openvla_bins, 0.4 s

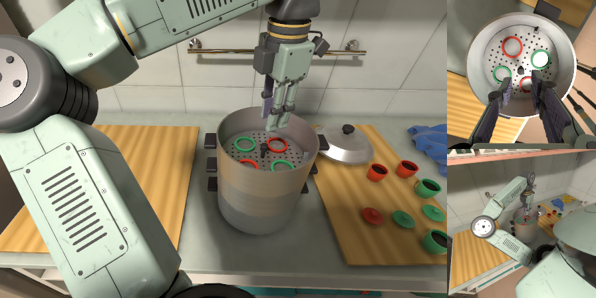R 99 -68 436, 0 72 69, 36 64 -68, 32. Base. Camera 559, 0 -72 -69

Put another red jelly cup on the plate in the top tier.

128 128 128 128 128 128 67 121 107 130
